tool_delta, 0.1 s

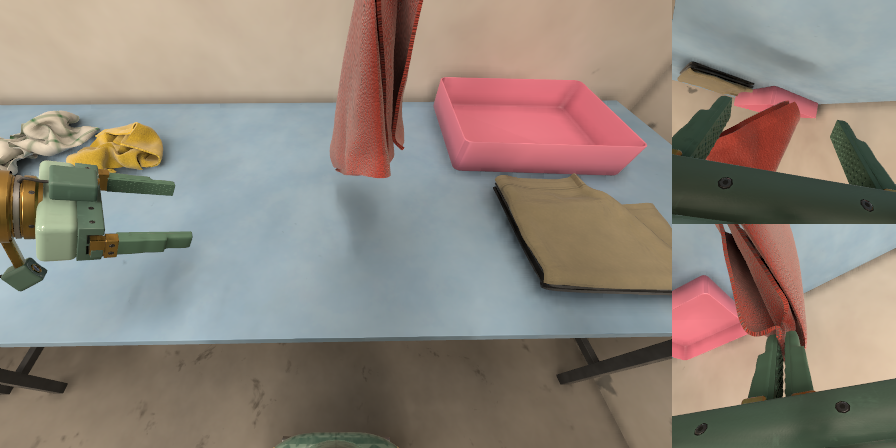R 53 18 347, 1 79 62, -97 -13 19, 5. L -217 281 240, 71 56 43, -51 -1 86, 93. Base. Head 0 52. Camera 485, 0 79 62, 100 0 0

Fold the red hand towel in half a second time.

R498498499500500518498 L501493499495499497497 B500500500 E499500
